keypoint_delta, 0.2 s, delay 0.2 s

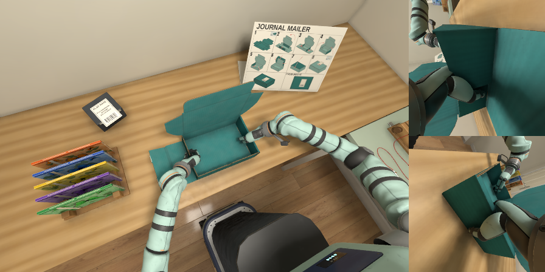R 253 755 294, -9 96 28, -93 2 -38, 4, tips 12 31 103, 17 47 104, 3 48 104. L -2 753 217, -26 71 66, -93 -1 -36, 0, tips 12 -32 104, 18 -41 105, 3 -42 105. Base. Camera 774, 8 93 37, 100 -9 0

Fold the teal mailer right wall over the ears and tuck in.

R512517488472488523481485526t502509497i500495499m500498499 L499506499499497504499497504t506471485i497519490m500506496 B500500500
